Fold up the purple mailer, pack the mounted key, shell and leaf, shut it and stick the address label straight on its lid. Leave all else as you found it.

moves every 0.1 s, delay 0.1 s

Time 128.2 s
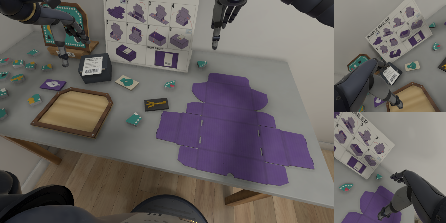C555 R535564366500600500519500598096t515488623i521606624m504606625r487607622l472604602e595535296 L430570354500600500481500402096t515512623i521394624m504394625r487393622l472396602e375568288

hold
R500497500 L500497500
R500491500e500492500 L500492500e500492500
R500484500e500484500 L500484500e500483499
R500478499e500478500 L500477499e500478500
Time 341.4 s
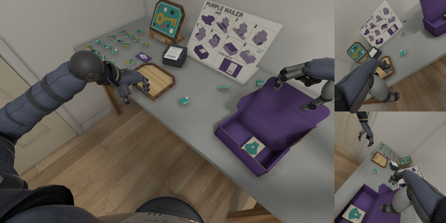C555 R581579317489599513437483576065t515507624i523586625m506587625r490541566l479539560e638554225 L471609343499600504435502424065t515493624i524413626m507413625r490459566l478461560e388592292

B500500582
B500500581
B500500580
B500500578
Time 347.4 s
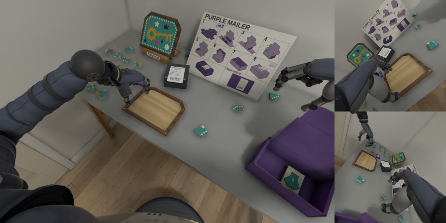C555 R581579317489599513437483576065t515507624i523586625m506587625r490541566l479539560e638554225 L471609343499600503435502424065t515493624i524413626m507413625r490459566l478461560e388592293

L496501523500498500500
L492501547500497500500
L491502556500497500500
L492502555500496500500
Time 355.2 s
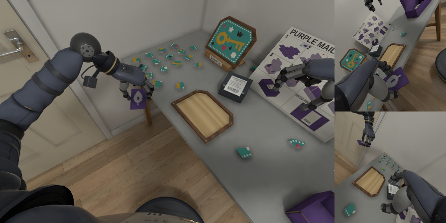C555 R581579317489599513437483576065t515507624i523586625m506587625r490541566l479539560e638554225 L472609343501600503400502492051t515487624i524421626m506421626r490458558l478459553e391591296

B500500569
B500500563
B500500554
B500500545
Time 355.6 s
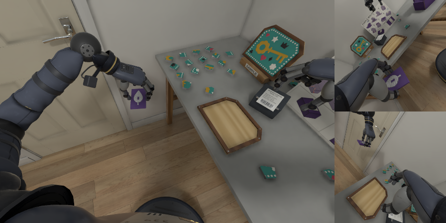C555 R581579317489599513437483576065t515507624i523586625m506587625r490541566l479539560e638554222 L472609343501600503400502492051t515487624i524421626m506421626r490458558l478459553e393591298

L501500499 B500500535
B500500524
R501500499 L502500500 B500500512
R502500499 L502500500500501500500 B495500502
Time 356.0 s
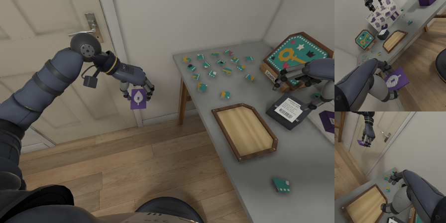C555 R581579317489599513437483576065t515507624i523586625m506587625r490541566l479539560e638554225 L472609343501600503400502492051t515487624i524421626m506421626r490458558l478459553e392591297

B483500496
B468500492
R499497494 B455500490
B448501489
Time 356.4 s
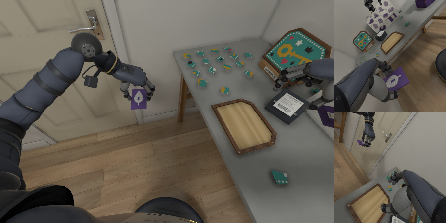C555 R581580317489599513437483576065t515507624i523586625m506587625r490541566l479539560e638554227 L473610342501600503400502493051t515487624i524421626m506421626r490458558l478459553e391591297

L499498497501500500500 B448501489
B454500491
B465500495
B481500496
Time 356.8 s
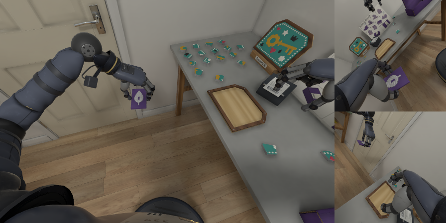C555 R581579317489598514437483576065t515507624i523586625m506587625r490541566l479539560e638554228 L473609343501600504400502493051t515487624i524421626m506421626r490458558l478459553e392591300

B495500496
B501500493
B501500485
B500500476
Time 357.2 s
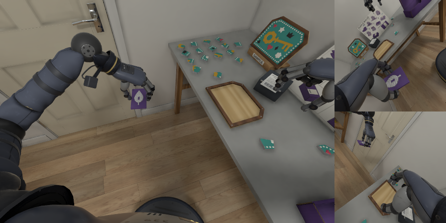C555 R581579317489599513437483576065t515507624i523586625m506587625r490541566l479539560e638554225 L473609343501600504400502493051t515487624i524421626m506421626r490458558l478459553e391591295

L501498497 B500500468
R501499497 B500500461
L501500501 B500500454
B500500448
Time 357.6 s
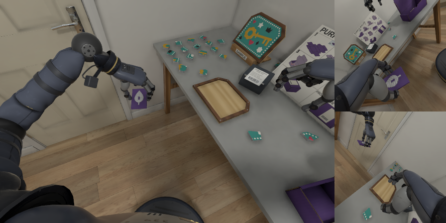C555 R581579317489599513437483576065t515507624i523586625m506587625r490541566l479539560e638554228 L473609343501600504400502493051t515487624i524421626m506421626r490458558l478459553e390591295

B500500442
B500500436
R501499498 L501499499 B500500431
B500500427
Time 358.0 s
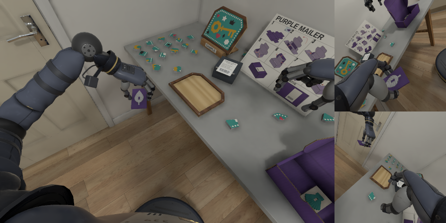C555 R581579317489599513437483576065t515507624i523586625m506587625r490541566l479539560e638554229 L473609343501600504400502493051t515487624i524421626m506421626r490458558l478459553e390591294

B500500424
B500500422
B500500420
B500500418
